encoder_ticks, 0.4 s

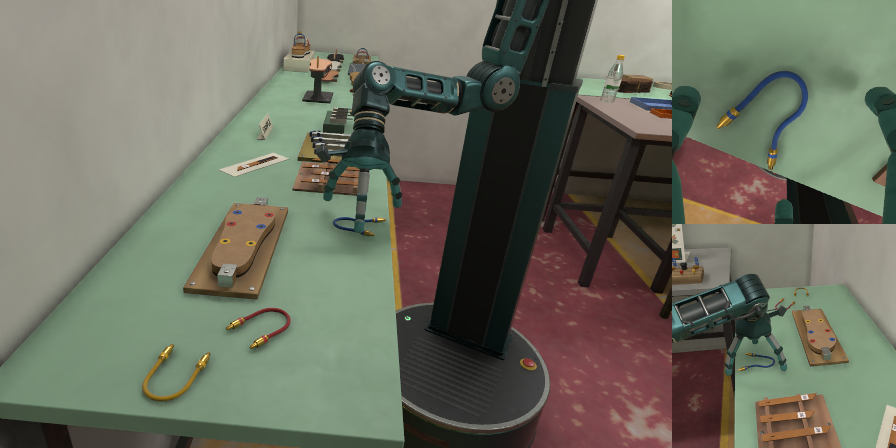R joints 44 3 96 37 -83 113, 373 -190 36, 0 0 -100, -91 -41 0, 148, tips 0 -85 153, 72 42 153, -72 42 153. Torso joints 764. Base. Camera 1186 183 458, -78 -41 -46, -49 87 6
2547,2080,3143,2468,1101,3332,148,0,-85,153,72,42,153,-72,42,153,764,0,0,2048

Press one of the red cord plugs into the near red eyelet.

2548,2076,3145,2479,1076,3295,129,0,-70,153,63,36,153,-63,36,153,764,0,0,2048
